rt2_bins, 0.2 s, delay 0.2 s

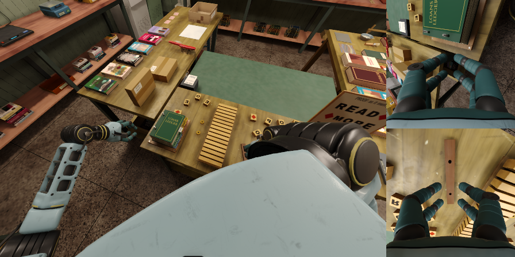R 143 -403 102, 0 0 -100, 52 85 0, 30, tips 19 -24 131, 19 22 131, -19 22 131, -19 -22 131. L 525 74 189, 27 -54 -80, -63 52 -57, 11, tips 19 13 131, 19 -14 131, -19 -14 131, -19 14 131. Base. Head -30 60. Camera 109 -34 739, 43 -25 -87, -50 -87 0

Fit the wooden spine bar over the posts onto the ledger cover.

0 128 128 112 128 128 128 160 128 128 128 128 128 128 128 128 128 128 128 128 128 128 128 128 128 128 229 128 128 128 128 128 128 128 128 128 128 128 128 128 128 128 128 128
